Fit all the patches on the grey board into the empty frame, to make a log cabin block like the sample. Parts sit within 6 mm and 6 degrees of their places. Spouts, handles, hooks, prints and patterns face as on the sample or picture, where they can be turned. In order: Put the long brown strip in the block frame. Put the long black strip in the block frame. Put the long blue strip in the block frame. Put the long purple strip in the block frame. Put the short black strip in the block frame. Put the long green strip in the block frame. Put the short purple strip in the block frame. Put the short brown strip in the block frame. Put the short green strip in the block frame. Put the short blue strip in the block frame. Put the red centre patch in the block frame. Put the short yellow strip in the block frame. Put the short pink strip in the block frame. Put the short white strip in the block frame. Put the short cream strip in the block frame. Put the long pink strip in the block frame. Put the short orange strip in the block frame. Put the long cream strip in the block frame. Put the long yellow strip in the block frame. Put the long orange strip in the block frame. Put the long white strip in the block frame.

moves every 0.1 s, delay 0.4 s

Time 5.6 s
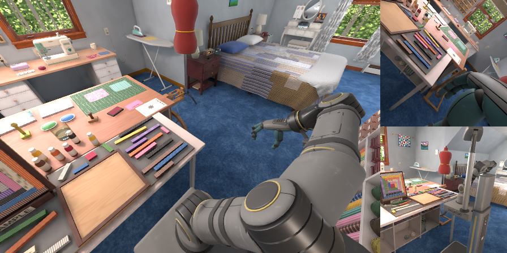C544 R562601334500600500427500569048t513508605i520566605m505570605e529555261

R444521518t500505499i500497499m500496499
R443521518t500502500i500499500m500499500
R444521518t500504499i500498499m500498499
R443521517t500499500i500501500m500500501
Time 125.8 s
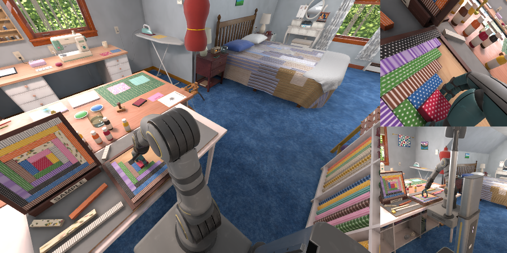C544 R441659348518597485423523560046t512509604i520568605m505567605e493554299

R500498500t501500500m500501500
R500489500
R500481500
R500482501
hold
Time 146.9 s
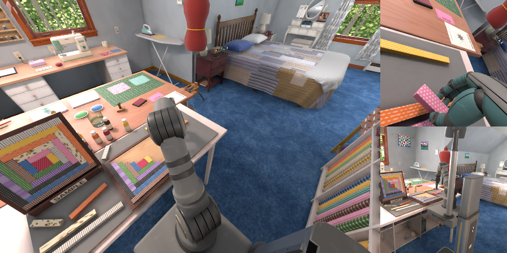C544 R471649400501598481498519598018t513524604i520555605m505555605e488563314

R466502460494478498500
R465503460494478498500
R466504461494478498500
R467504463494478497500
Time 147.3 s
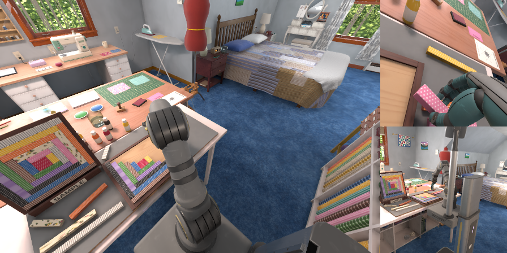C544 R458650385508596475471526592018t513524604i520555605m505555605e489559309

R471503466495479497500
R477504474496482497500
R483506481497485498500
R491505491498491498500
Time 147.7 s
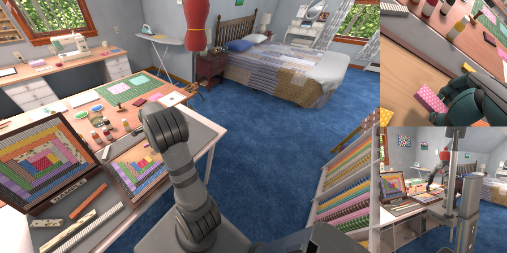C544 R446651370519594472448533579018t513524604i520555605m505555605e488558306

hold
hold
hold
R501509500499499501500
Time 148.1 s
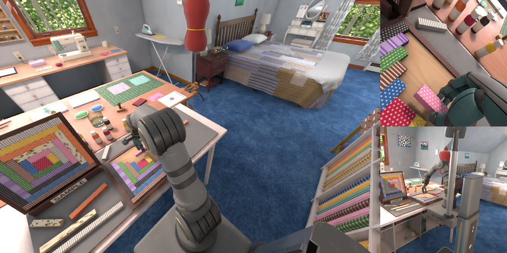C544 R438653361528592473433539564018t513524604i520555605m505555605e486559306

R502516500499497501500
R503517498
R503511495
R501505492
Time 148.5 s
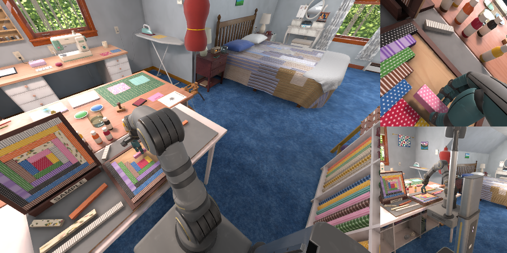C544 R438654360530592473432540562018t513524604i520555605m505555605e485559307

R498502491
hold
R498500497
hold
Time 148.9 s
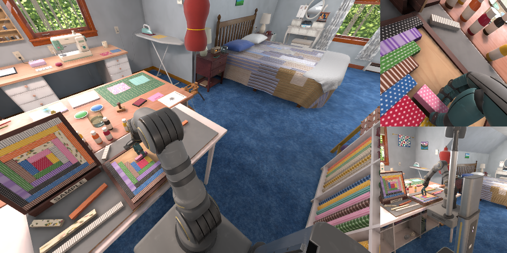C544 R439659359530592473431540560018t513524604i520555605m505555605e485560308

hold
R500500500
Rt500507498i499497499m500497499
Rt500502500i500499500m500499500
Rt500499500i500501500m500501500
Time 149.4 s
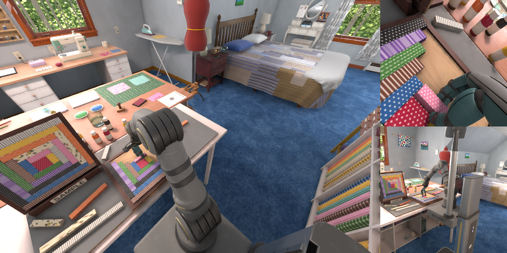C544 R438659357530592473431540560018t513524604i520555605m505555605e485560307

Rt500499500i500501500m500501500
Rt500498500i500502500m500502500
Rt500498500i500503500m500503500
hold
Rt500498500m500502500
R500498501
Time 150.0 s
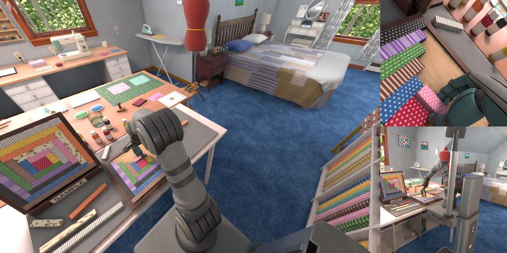C544 R438659357530592473431540560021t513522604i520556605m505556605e485560307

R500489500
R499480500
R495478501501496502500
R488484502502492503500t500499500
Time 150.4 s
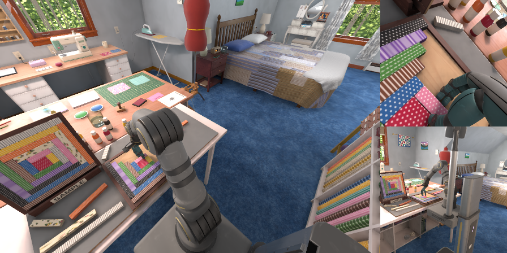C544 R438659357530592473431540560026t513520604i520558605m505559605e485560307

R479490504504487505500
R470494505505484506500i500501500
R463495506505481508500
R458496507504481508500
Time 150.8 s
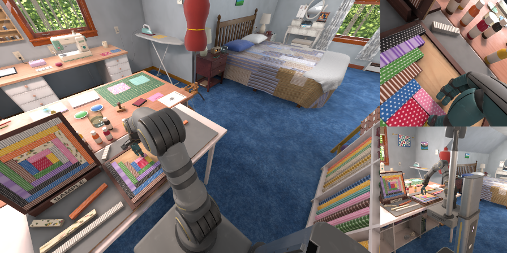C544 R437653357529592475429538559027t513520604i520559605m505559605e487558305

R457496508504481508500
R456498508503481509500
R456499508503481509500
R457500508502481510500
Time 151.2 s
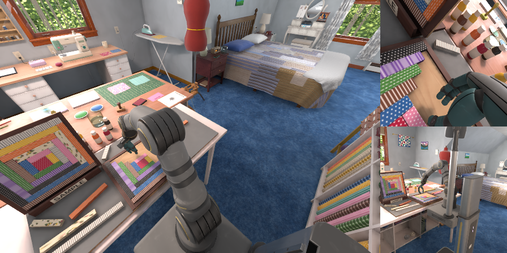C544 R426651359526596486415529544028t512519604i520560605m505559605e485561308

R456502508502481509500
R457503508501481510500
R460504508501481510500
R464505507500481510500
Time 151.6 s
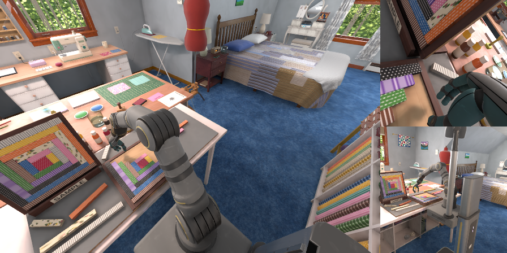C544 R409650362518598495405519523028t512519604i520560605m505559605e480568316

R472510506500484508500
R480514504500488506500
R490512502500493504500
hold
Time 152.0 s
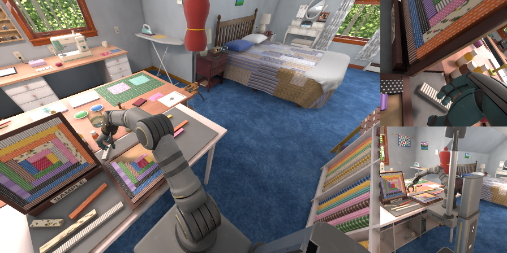C544 R394651365507600499400507499028t512519604i520560605m505559605e475580324

hold
hold
R500505501
R500511501
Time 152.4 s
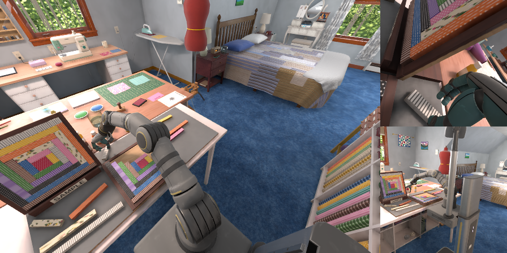C544 R387656366500600500401500485028t512519604i520560605m505559605e472589327

R500515500
R500514500
R500510500
R500507500
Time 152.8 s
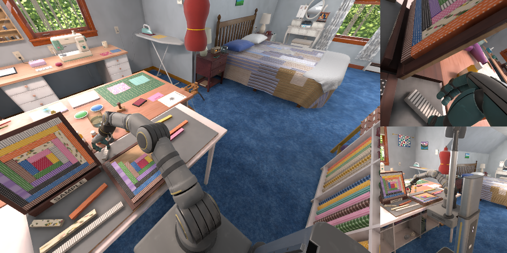C544 R387657367500600500401500485028t512519604i520560605m505559605e472589328

hold
hold
hold
R501500501t500502500i500498500m500497500
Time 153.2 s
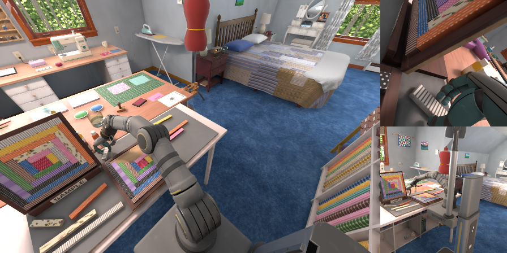C544 R386661367500600500401500485028t512519604i520560605m505559605e472591329

R500501501t500504500i500496500m500495500
Rt500504500i500496500m500495500
R500500500t500504500i500496500m500496500
Rt500499500i500496500m500499500
R501497500t500502500i499500500m500498499
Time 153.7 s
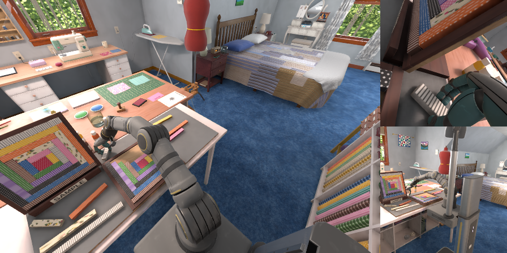C544 R386662367500600500401500485026t512520604i520559605m505558605e472592329

R501488500t501507498i499499499m500496498
R501478501t501512497i499498499m500495498
R503472502500504499500t501510497i500496499
R506473505500509498500i500495499m500495498
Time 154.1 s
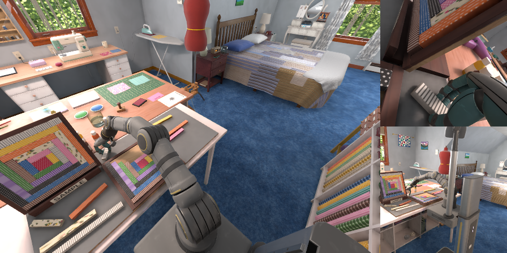C544 R386662367500600500401500485021t512521604i520555605m505554605e471592329

R512481508500515497500
R516490511500520497500
R520496513500522497500
R522497514500523496500
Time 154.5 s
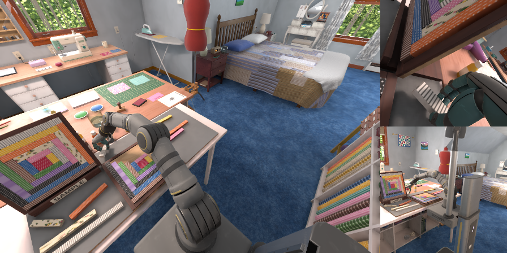C544 R387654367501600500401501489018t513524604i520555605m506554605e473587327

R523497514499523496500
R523497513499523496500
R523497512499522497500
R523497511499522496500
